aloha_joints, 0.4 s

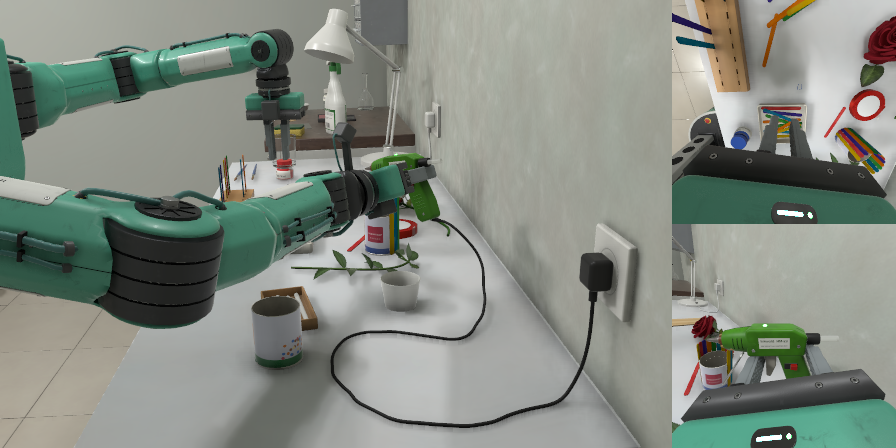R joints 77 4 -92 76 159 26 80, 734 241 181, 68 73 -3, 69 -63 37, 55. L joints 88 83 -80 107 90 -98 -76, 487 527 170, 1 3 -100, 99 -16 1, 17. Torso joints 516. Base. Camera 637 -801 438, -3 95 -30, 100 2 -4
[1.541, 1.453, -1.391, 1.861, 1.570, -1.716, -1.326, 0.16, 1.343, 0.068, -1.611, 1.319, 2.767, 0.452, 1.390, 0.50, 0.516, 0.000, 0.000, 0.000]

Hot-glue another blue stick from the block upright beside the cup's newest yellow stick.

[1.507, 1.714, -1.366, 1.968, 1.587, -1.699, -1.380, 0.16, 1.343, 0.069, -1.611, 1.318, 2.767, 0.452, 1.390, 0.50, 0.516, 0.000, 0.000, 0.000]
